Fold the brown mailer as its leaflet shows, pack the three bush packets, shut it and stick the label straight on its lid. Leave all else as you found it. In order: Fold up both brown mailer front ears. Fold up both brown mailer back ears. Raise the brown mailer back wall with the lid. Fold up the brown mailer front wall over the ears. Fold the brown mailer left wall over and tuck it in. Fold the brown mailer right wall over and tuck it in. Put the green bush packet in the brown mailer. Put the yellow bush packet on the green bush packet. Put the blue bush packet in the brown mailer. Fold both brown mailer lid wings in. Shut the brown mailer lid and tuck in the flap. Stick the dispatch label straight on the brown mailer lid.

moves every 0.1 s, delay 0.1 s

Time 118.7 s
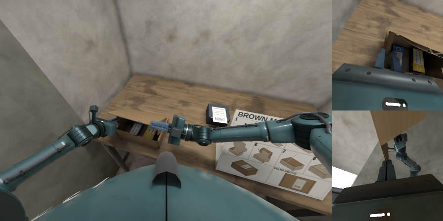C549 R485605325402488517480575437002e599570295 L441629348525558578596497471016e385586245 E500548

L491493493498505497500e482473501
L490498500495508494500e480463514
L488499504493509493500e482461518
L487499505493509493500
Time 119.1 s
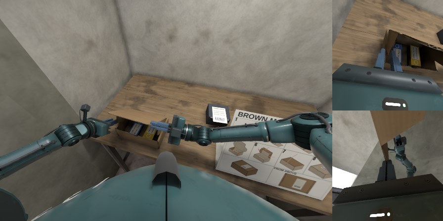C549 R485605324402488517480575437002e599570295 L437627345535560572593490464016e378575245 E500548

L486498505492507495500
L486498505489505497500
L489499504487505498500
L491500503487505497500e503502508
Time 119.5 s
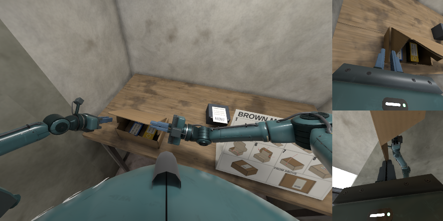C549 R485605324402488517480575437002e599570295 L431626348545566560588478458016e374562252 E500548

L496502505485506497484e508512513
L504508510479506499500e517517530
L511512515474506501500
L515515514472506502500
